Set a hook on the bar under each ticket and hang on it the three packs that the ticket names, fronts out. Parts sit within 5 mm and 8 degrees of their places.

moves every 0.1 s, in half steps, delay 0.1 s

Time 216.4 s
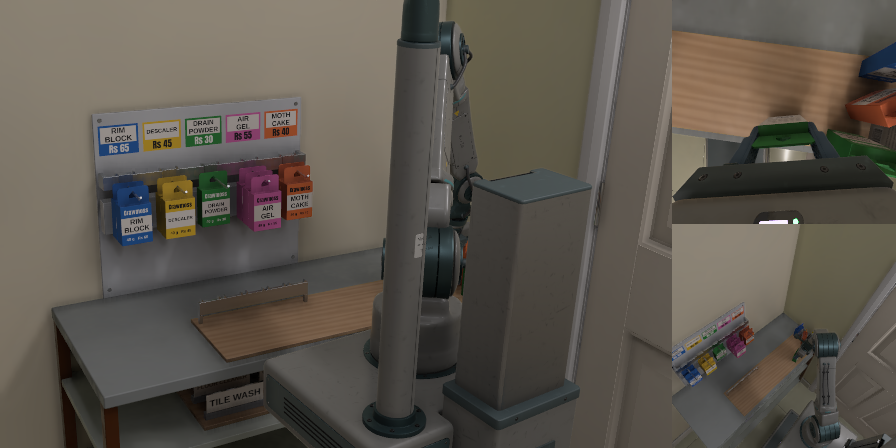C520 R557689687483597519573500568063e544560630

R490472499
R465458495500502500500
R435450494500504500500
R403452494500506500500
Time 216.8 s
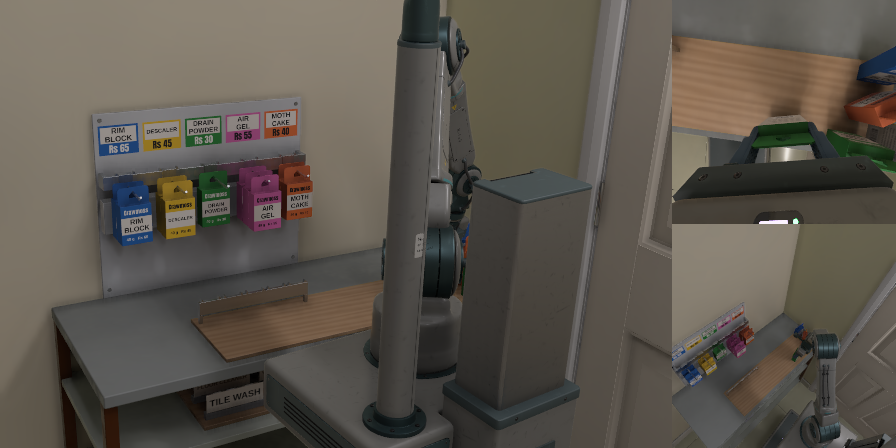C520 R554684686483597519574500567063e541556627

R385458493500506500500
R377460492500506500500e427476455
R379460492500508500500e429480453
R377460492500508500500e433484452
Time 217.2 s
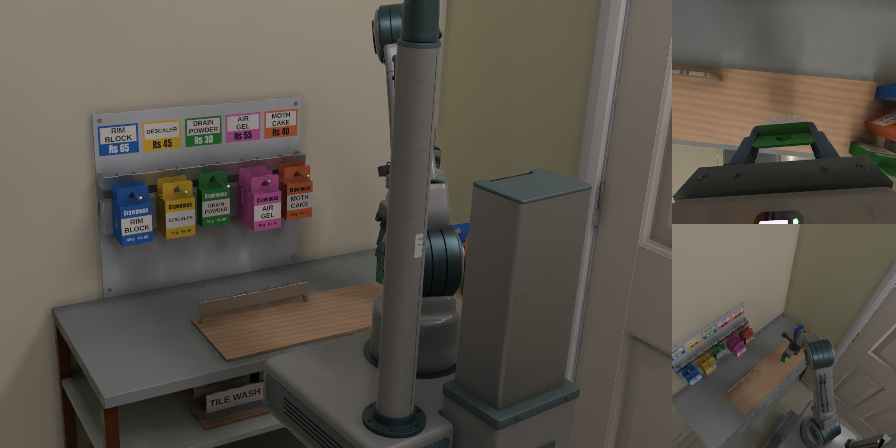C520 R532675685484597520577500564063e528550618

R377462492500508500500e439488454
R377462492500506502500e441490456
R379460492500506502500e446494457
R379460492500508500500
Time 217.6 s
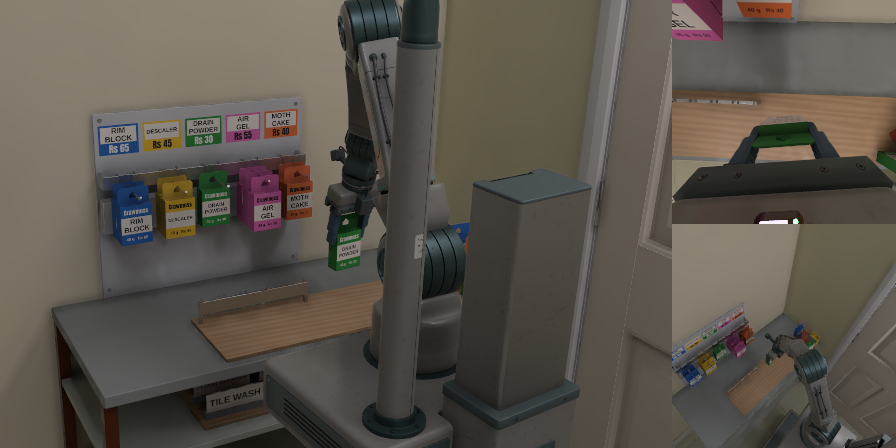C520 R506666683485597521580500560063e515547608

R377462492500508500500
R377462492500508500500
R381462492500508500500
R383462492500506502500
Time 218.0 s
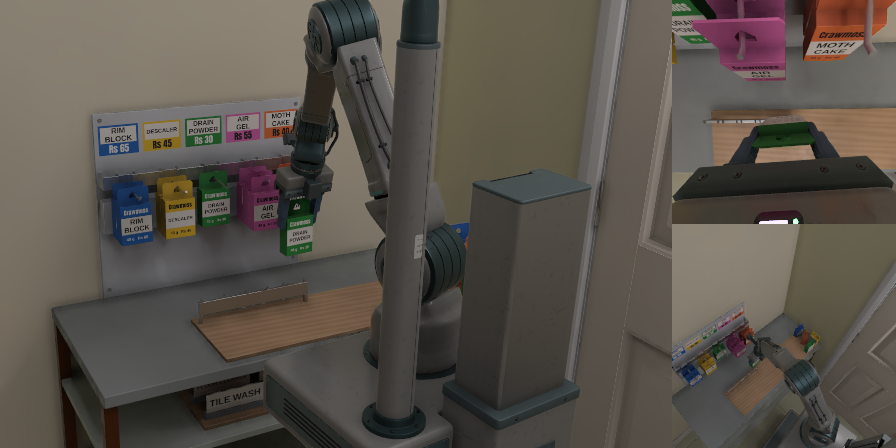C520 R481658681486597522583500556063e503548600

R389464493500506502500
R405470495500506500500
R423476496500504500500
R447484495
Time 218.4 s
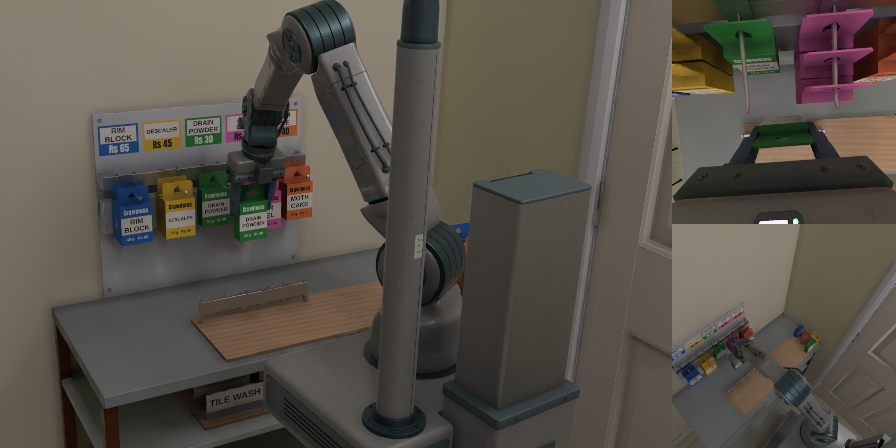C520 R458651679487597522586500551063e494550595

R470488497500502502500
R488494499
R496498500
hold
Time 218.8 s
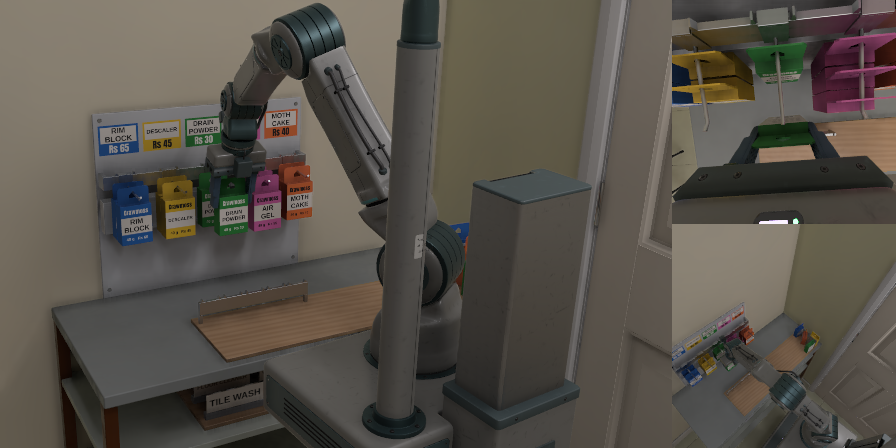C520 R450648678487597523586500550063e491552594

hold
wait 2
R495504509
R490510519500500498500e477518512
R485514530
